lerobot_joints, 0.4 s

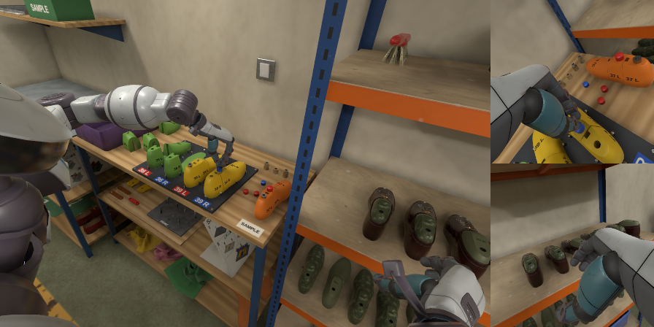R joints 72 80 -36 131 -132 49 -86, 690 -280 1082, 39 58 -72, 90 -38 19, 80, tips 21 8 153, 30 108 155, 6 108 154. L joints 89 80 -52 128 64 -70 44, 628 354 989, 0 0 -100, -100 9 0, 0, tips 21 -50 153, 30 -65 155, 6 -66 154. Torso joints 390. Base. Camera 268 -335 1514, 47 68 -57, 84 -54 4
{"right_j1.pos": 72.4, "right_j2.pos": 79.6, "right_j3.pos": -36.0, "right_j4.pos": 131.3, "right_j5.pos": -131.6, "right_j6.pos": 48.5, "right_j7.pos": -86.0, "right_grip.pos": 67, "right_thumb_x.pos": 21.5, "right_thumb_y.pos": 8.1, "right_thumb_z.pos": 153.1, "right_index_x.pos": 29.8, "right_index_y.pos": 107.8, "right_index_z.pos": 154.7, "right_middle_x.pos": 6.0, "right_middle_y.pos": 108.3, "right_middle_z.pos": 154.4, "left_j1.pos": 88.5, "left_j2.pos": 79.9, "left_j3.pos": -52.3, "left_j4.pos": 128.3, "left_j5.pos": 64.4, "left_j6.pos": -70.5, "left_j7.pos": 43.8, "left_grip.pos": 0, "left_thumb_x.pos": 21.0, "left_thumb_y.pos": -50.1, "left_thumb_z.pos": 153.3, "left_index_x.pos": 29.9, "left_index_y.pos": -64.5, "left_index_z.pos": 155.1, "left_middle_x.pos": 6.2, "left_middle_y.pos": -65.7, "left_middle_z.pos": 153.8, "t1.pos": 390.2, "forward.pos": 0.0, "left.pos": 0.0, "turn_left.pos": 0.0}

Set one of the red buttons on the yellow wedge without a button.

{"right_j1.pos": 72.3, "right_j2.pos": 79.6, "right_j3.pos": -36.0, "right_j4.pos": 131.3, "right_j5.pos": -131.6, "right_j6.pos": 48.5, "right_j7.pos": -85.9, "right_grip.pos": 67, "right_thumb_x.pos": 21.8, "right_thumb_y.pos": 8.0, "right_thumb_z.pos": 153.1, "right_index_x.pos": 29.8, "right_index_y.pos": 108.0, "right_index_z.pos": 154.8, "right_middle_x.pos": 6.0, "right_middle_y.pos": 108.4, "right_middle_z.pos": 154.4, "left_j1.pos": 91.7, "left_j2.pos": 68.6, "left_j3.pos": -52.9, "left_j4.pos": 126.1, "left_j5.pos": 55.4, "left_j6.pos": -84.8, "left_j7.pos": 58.3, "left_grip.pos": 4, "left_thumb_x.pos": 21.0, "left_thumb_y.pos": -45.3, "left_thumb_z.pos": 153.1, "left_index_x.pos": 29.6, "left_index_y.pos": -70.6, "left_index_z.pos": 154.6, "left_middle_x.pos": 6.2, "left_middle_y.pos": -70.5, "left_middle_z.pos": 154.1, "t1.pos": 390.4, "forward.pos": 0.1, "left.pos": -0.1, "turn_left.pos": 0.0}
